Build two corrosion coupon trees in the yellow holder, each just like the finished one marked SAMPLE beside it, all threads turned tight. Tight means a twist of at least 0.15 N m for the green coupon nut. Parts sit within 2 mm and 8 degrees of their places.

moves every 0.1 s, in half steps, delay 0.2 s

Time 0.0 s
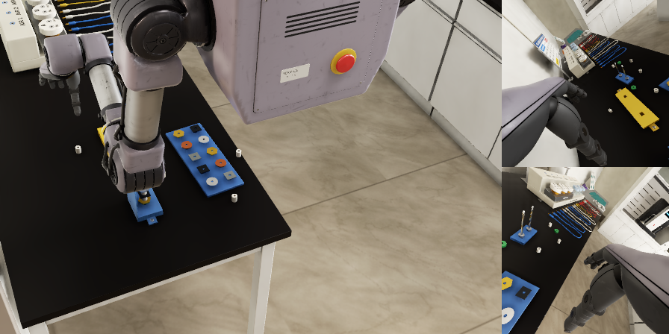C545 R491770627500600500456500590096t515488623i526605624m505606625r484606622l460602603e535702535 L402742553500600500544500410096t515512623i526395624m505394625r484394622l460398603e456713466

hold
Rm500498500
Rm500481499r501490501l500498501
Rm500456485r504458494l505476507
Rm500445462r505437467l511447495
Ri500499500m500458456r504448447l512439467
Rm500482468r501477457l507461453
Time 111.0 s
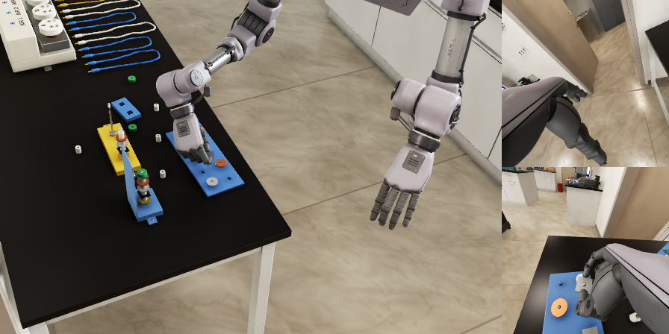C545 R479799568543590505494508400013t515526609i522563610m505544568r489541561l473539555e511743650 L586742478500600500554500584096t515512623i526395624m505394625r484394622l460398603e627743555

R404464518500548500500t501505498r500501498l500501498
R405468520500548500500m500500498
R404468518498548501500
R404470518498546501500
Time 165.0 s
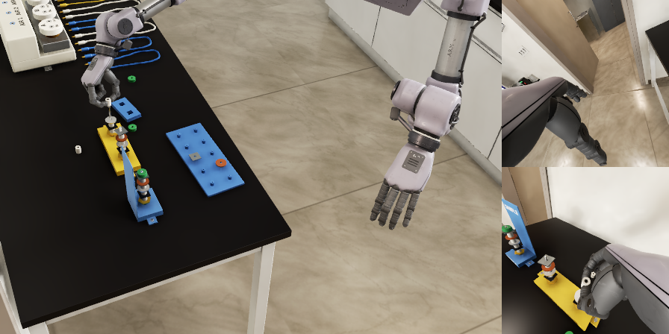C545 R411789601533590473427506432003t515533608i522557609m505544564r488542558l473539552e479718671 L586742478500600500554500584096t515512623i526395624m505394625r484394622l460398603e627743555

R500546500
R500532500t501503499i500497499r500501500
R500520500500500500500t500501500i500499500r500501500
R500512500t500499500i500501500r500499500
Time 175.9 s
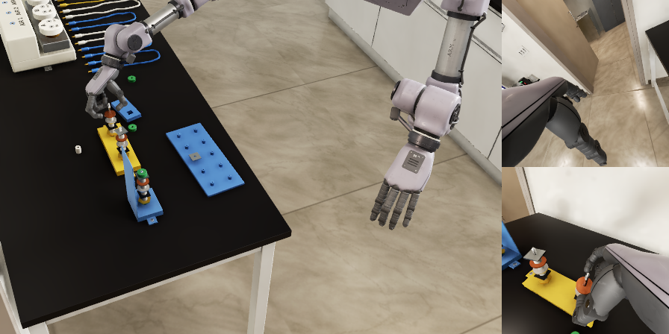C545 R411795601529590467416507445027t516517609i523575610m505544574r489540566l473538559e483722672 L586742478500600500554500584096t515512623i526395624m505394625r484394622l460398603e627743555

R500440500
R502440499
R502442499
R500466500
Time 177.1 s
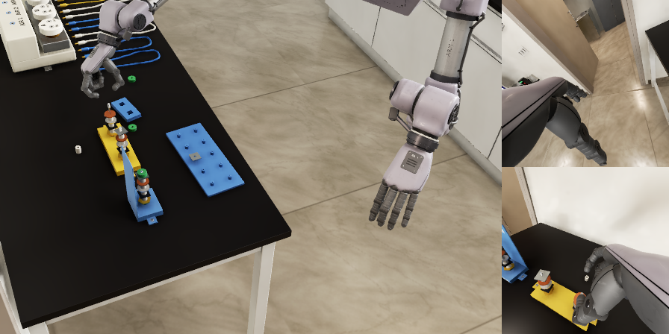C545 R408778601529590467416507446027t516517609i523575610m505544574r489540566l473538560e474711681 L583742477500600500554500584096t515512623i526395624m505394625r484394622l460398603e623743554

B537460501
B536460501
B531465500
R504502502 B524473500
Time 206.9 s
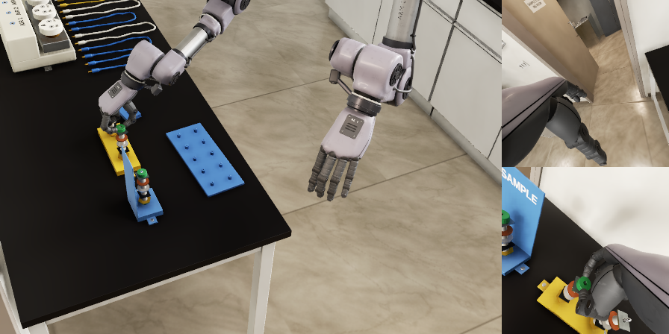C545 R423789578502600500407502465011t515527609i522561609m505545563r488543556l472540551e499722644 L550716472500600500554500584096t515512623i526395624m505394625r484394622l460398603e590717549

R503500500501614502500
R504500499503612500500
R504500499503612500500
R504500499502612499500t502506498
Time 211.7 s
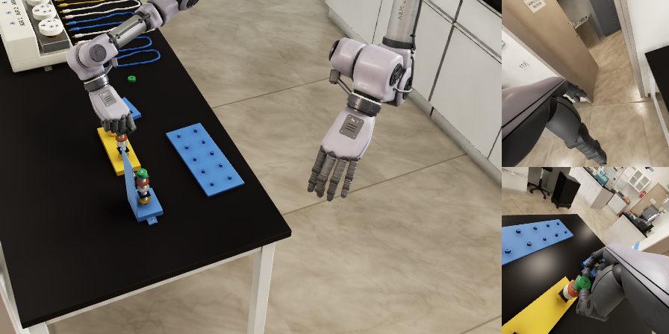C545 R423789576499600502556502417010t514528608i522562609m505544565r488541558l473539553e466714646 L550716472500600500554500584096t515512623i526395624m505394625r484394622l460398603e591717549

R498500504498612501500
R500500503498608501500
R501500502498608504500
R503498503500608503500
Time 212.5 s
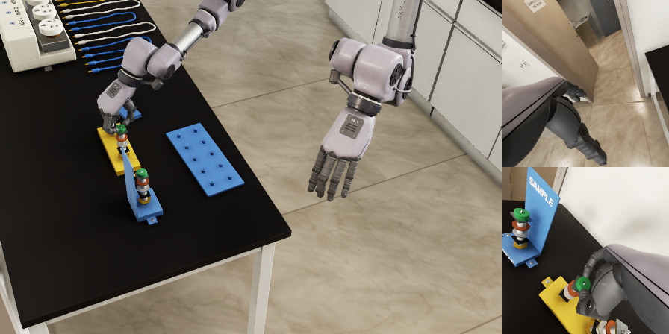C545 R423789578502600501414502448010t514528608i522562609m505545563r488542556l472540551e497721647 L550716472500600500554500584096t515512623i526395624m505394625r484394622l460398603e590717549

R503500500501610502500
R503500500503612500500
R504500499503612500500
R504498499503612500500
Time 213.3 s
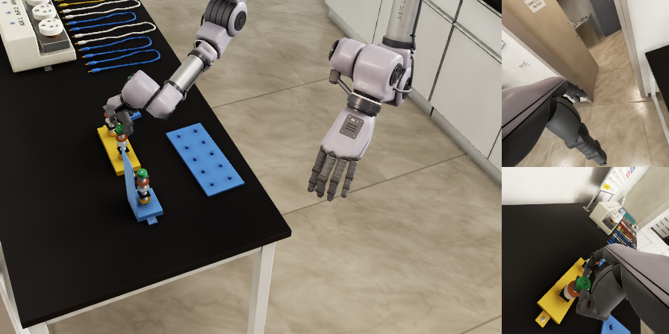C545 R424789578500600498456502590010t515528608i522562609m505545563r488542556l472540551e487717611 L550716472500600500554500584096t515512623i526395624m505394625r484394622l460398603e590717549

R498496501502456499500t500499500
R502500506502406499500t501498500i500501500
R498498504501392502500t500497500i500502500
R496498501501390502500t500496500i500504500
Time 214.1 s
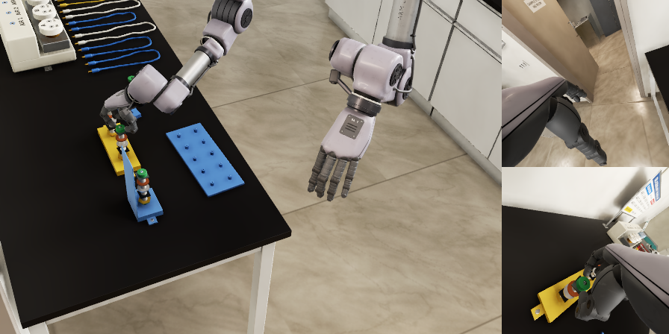C545 R424788578502600501407502536017t514523608i523567609m505544565r488542557l473539552e499722631 L550716472500600500554500584096t515512623i526395624m505394625r484394622l460398603e591717549

R496498498497386500500m500499505r500499505
R496498498497388500500r500499504l500500502
R497498497496394501500m500500502
R499498496497396500500r500500501l500500501
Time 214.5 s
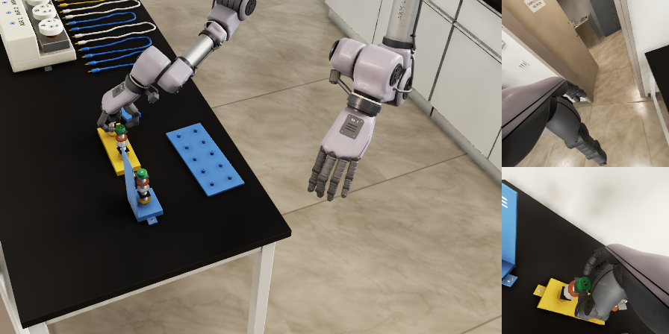C545 R423788578501600502411502455017t515524608i523568610m505543573r489540564l473538558e496721649 L550716472500600500554500584096t515512623i526395624m505394625r484394622l460398603e591717549

R499498496497394500500r500500501
R499498496497394500500
R499498496499392498500
R502496496499390496500
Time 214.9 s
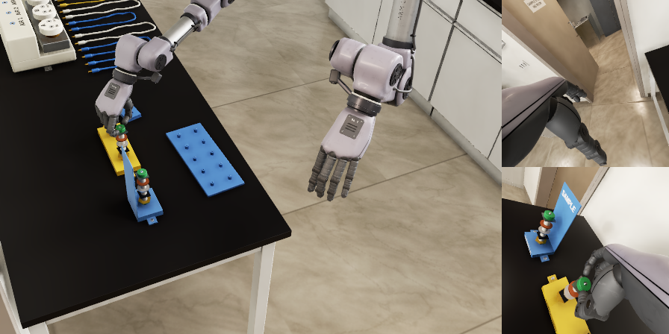C545 R423788577499600502470502405017t515524608i523568610m505544574r489540566l473538559e480717656 L550716472500600500554500584096t515512623i526395624m505394625r484394622l460398603e590717549

R501496494499388496500
R500496497497388497500
R503498497499388498500
R503498497500388497500
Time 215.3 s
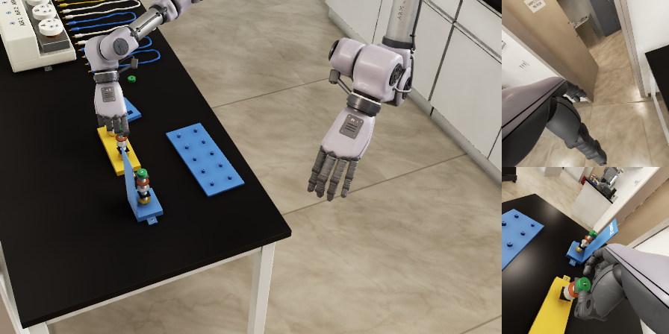C545 R423788576498600501549502413017t515524608i523568610m505544574r489540566l473538559e464713644 L550716472500600500554500584096t515512623i526395624m505394625r484394622l460398603e590717549

R504498499503390497500
R503498500502388499500
R504500502502390499500
R504498499502412499500t501504500i500496500
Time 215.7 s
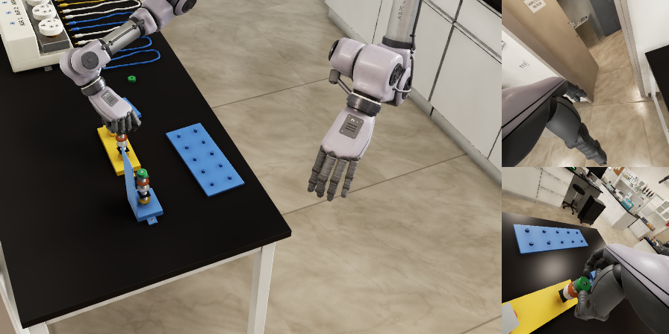C545 R424788576499600499599501488017t515524608i523568610m505544574r489540566l473538559e459709619 L550716472500600500554500584096t515512623i526395624m505394625r484394622l460398603e590717549

R503500497504456499500t500505500i499495500
Ri499495500
Ri500494500
R500500500500500500500t501499500i500498499
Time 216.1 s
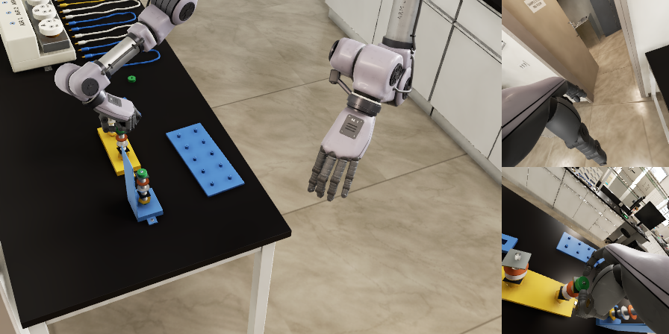C545 R425789576500600499596500528012t515527609i522564610m505544574r489540566l473538559e460705606 L550716472500600500554500584096t515512623i526395624m505394625r484394622l460398603e590717549

Rt501501498i500497497m500500498r500500498l500500499
Rt501505497i500495496m500500497r500500497l500500497
Rm500500497
Rt500507498i499494498m500500497r500500497
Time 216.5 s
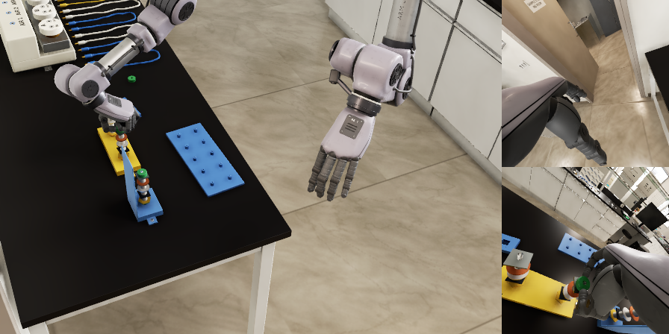C545 R425789576500600499596500528011t516527608i522562609m505544573r489540565l473538559e460705606 L550716472500600500554500584096t515512623i526395624m505394625r484394622l460398603e590717549

Rm500500497r500500497l500500498
R500498500500526500500m500500497l500500498
R499500498500570500500i500494498m500500497r500500497l500500498
R496500501500598500500t502507498i499493497m500500497l500501498
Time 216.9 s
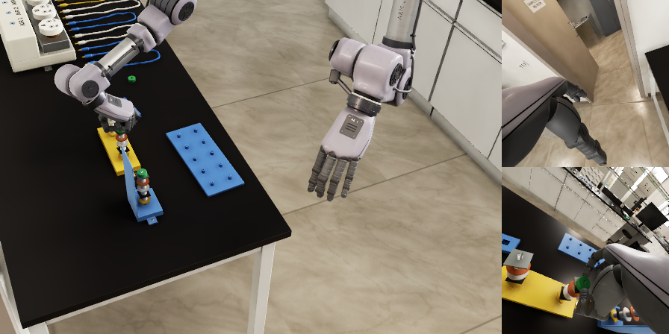C545 R425789576500600499597500525010t515528608i522562609m505544569r489540561l473538556e459705608 L550716472500600500554500584096t515512623i526395624m505394625r484394622l460398603e590717549

R496500501500608500500
R497500500497612500500m500500497r500501498l500501498
R498500501497612500500
R497500503497610500500
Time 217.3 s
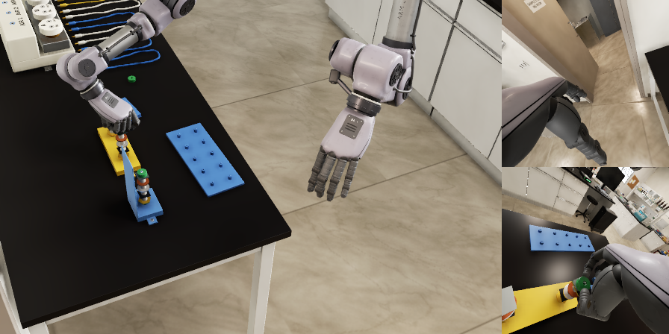C545 R424789576499600501589502455010t514528608i522561610m505544566r489540559l473539553e461712632 L550716472500600500554500584096t515512623i526395624m505394625r484394622l460398603e591717549

R497500503497612500500m500501499r500501498l500501499
R498500504497614500500
R500500503497612500500
R500500503497610503500
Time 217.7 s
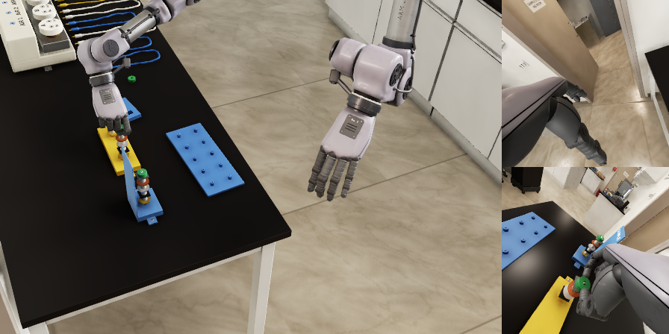C545 R423789576500600502527502404010t514528608i522561610m505544563r488542556l472539552e471715653 L550716472500600500554500584096t515512623i526395624m505394625r484394622l460398603e591717549

R500500503498604504500
R501500502500604503500
R501500502500600503500
R501500502500600503500
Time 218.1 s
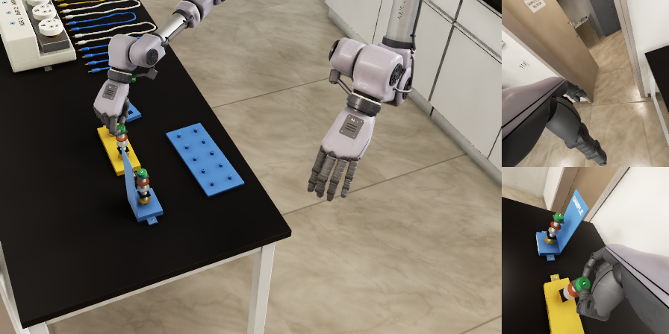C545 R423789577501600501449502414010t514528608i522561610m505545563r488542556l472540552e489720654 L550716472500600500554500584096t515512623i526395624m505394625r484394622l460398603e590717549

R501500502500606503500
R503500500501610502500
R503500500501612502500
R503500500503614503500
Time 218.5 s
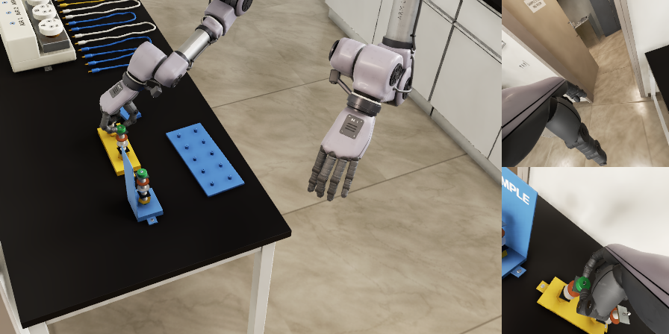C545 R423789578502600500401502484010t514528608i522561610m505545563r488542556l472540552e499722642 L550716472500600500554500584096t515512623i526395624m505394625r484394622l460398603e590717549

R503500500504610502500
R504500499503612500500
R504500499503610500500
R504500499503612500500t502505498i499495498r500501500
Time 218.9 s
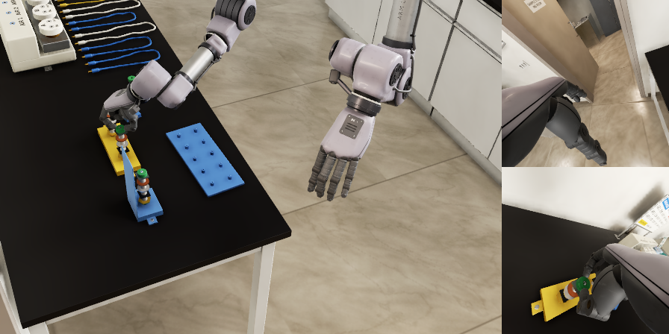C545 R424789578501600499416501554010t514528608i522561610m505545563r488542556l472540552e496721622 L550716472500600500554500584096t515512623i526395624m505394625r484394622l460398603e590717549

R503498497502614499500t501502500i500498500r500501500
R502498499502592499500t500499500i500501500r500499500
R498498501503512497500r500499500
R500498503502432499500t500499499i500501499
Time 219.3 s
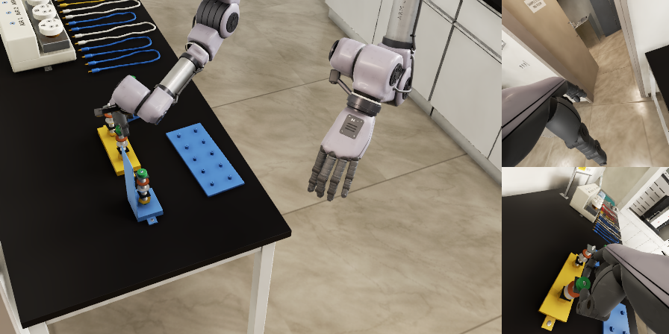C545 R424789577500600498482501598011t514528608i522562610m505545563r488543556l472540552e483714607 L550716472500600500554500584096t515512623i526395624m505394625r484394622l460398603e590717549

R504498505502398499500t500499500i500501500
R498498504501392502500t500496500i500504500
R494498499500390503500i500505500m500500502r500500502l500499501
R497500500498390501500t501498500m500499505r500499505l500499504
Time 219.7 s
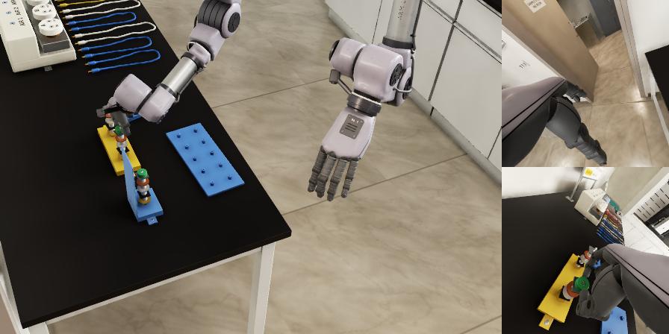C545 R424788578501600500440501580013t514526608i522563610m505545563r488542556l472540552e493720618 L551716472500600500554500584096t515512623i526395624m505394625r484394622l460398603e591717549

R497500500498390501500t501500500m500500506r500499505l500498505
R497498500498390501500i500501500m500500506r500499506l500499505
R497498500498392501500t501501500m500500506r500499505l500499504
R496498498498392501500r500500504
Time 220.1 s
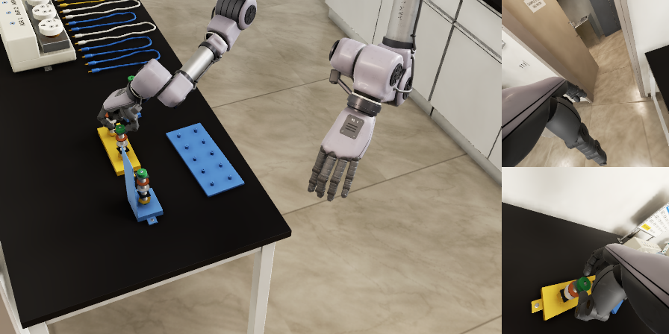C545 R423788578501600501401501511018t515523608i523568610m505544568r489541561l473538556e500722637 L550716472500600500554500584096t515512623i526395624m505394625r484394622l460398603e591717549

R497498497498394501500m500499503
R497498497497396500500r500500501l500500501
R499498498497396500500r500500501
R499498498497396500500
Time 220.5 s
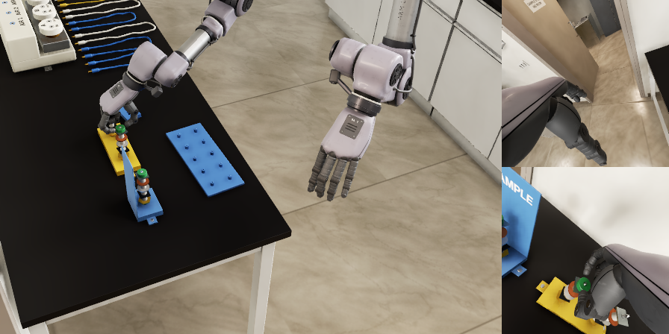C545 R423788577500600502423502436017t516524608i523568610m505544574r489540565l473537559e493720652 L550716472500600500554500584096t515512623i526395624m505394625r484394622l460398603e590717549

R500498497497394500500
R499498496499392498500
R499496496499390498500
R502496496499392498500
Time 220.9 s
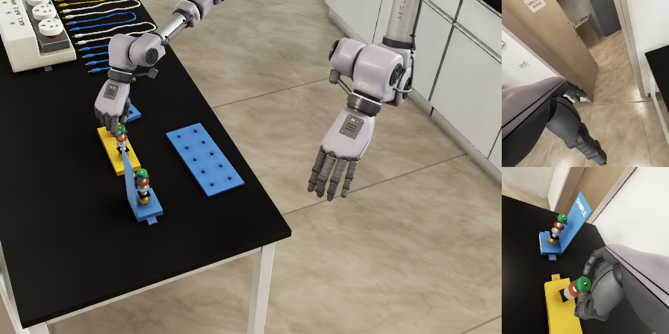C545 R423789577499600502490501400017t516524608i523568610m505543574r489540566l473537559e475716655 L550716472500600500554500584096t515512623i526395624m505394625r484394622l460398603e590717549

R503498497500392497500
R503498497500392497500
R502500499500390497500
R503502500500398497500t500501500i500499500
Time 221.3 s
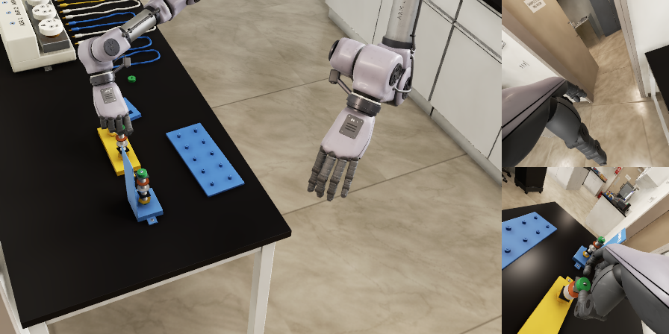C545 R424789576498600500566502425017t516524608i523568610m505543574r489540566l473537560e462713638 L550716472500600500554500584096t515512623i526395624m505394625r484394622l460398603e590717549

R504500499500430497500t500505500i500495500
R502500499502474499500
Ri500495500
Rt500500501i500495500
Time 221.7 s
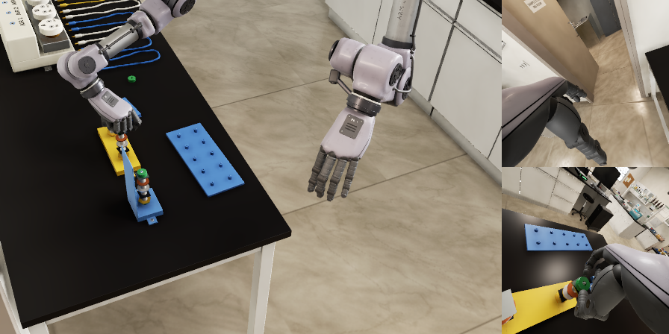C545 R424789576500600498597500475013t516527608i523566610m505543574r489540566l473537560e459709622 L550715471500600500554500584096t515512623i526395624m505394625r484394622l460398603e590717549

Rt500499500i500498499
Rt501502498i500497497m500500497r500500497l500500498
Rt501506497i500496497
Rm500500497r500500497l500500497
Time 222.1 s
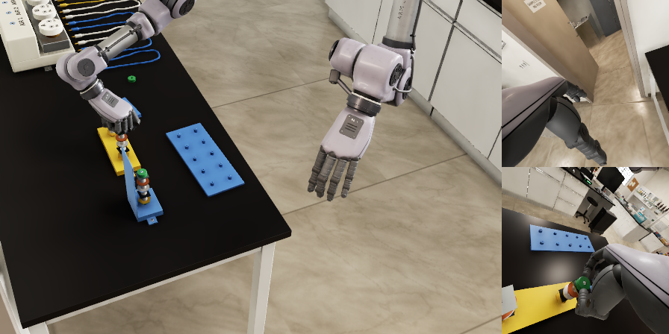C545 R424789576500600499597500476011t515527609i522562610m505543574r489540566l473537559e459709622 L550716472500600500554500584096t515512623i526395624m505394625r484394622l460398603e590717549

R500500500t500507498i499494498m500500497r500500497
R500500500500520500500m500500497l500500498
R497500500500562500500t501506499m500500497r500500497l500500498
R497502503501596502500m500500497r500500497l500500498
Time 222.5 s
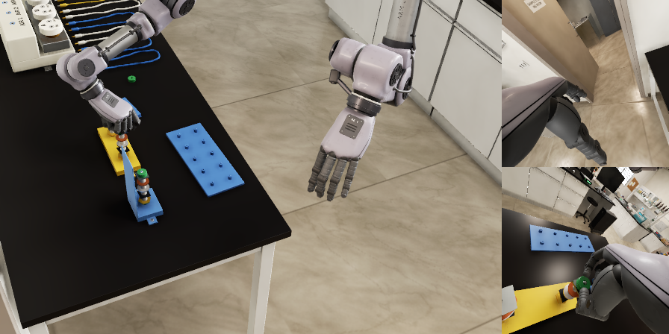C545 R424789576500600499597500474009t515528607i522562609m505543570r489540562l473537556e459710623 L550716472500600500554500584096t515512623i526395624m505394625r484394622l460398603e590717549

R498502504500606500500t502507498i499494498m500500497l500500498
R498502501497610500500m500500497r500501497l500501498
R498502501497608500500
R500502503497610500500m500501498l500501498
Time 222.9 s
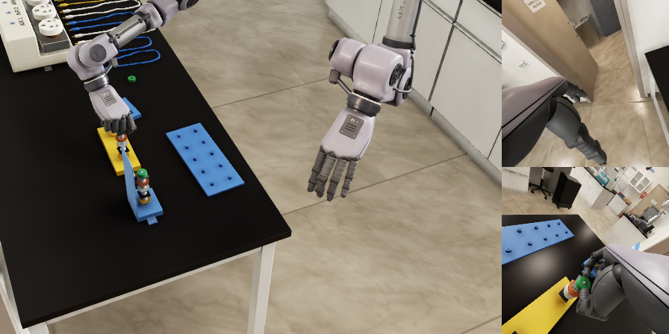C545 R423789576499600502558502418009t515528608i522562609m505543566r489540558l473538554e465714646 L550716472500600500554500584096t515512623i526395624m505394625r484394622l460398603e591717549

R500502503498608501500r500501499
R501502504498608501500
R500500503498606504500m500501499r500502499l500501499
R501500502500606503500
